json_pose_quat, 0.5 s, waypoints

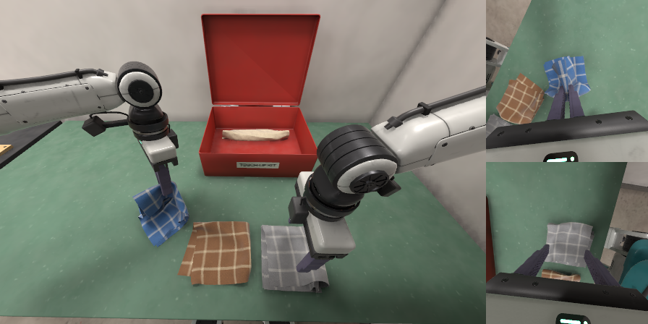R 288 -123 883, 0 0 -100, -100 2 0, 90. L 416 206 907, -11 12 -99, 79 61 -1, 10. Base. Head 0 46. Camera 151 0 1278, 70 0 -72, 0 -100 0
{"right": {"position": [0.288, -0.123, 0.883], "rotation": [0.001, -0.700, 0.714, -0.001], "gripper": 0.090}, "left": {"position": [0.416, 0.206, 0.907], "rotation": [0.076, -0.439, -0.895, -0.030], "gripper": 0.010}, "base": [0.000, 0.000, 0.000], "head": [0.002, 0.799]}

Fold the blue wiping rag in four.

{"left": {"position": [0.423, 0.198, 0.880], "rotation": [0.156, -0.403, -0.899, -0.070], "gripper": 0.006}, "head": [0.003, 0.801]}
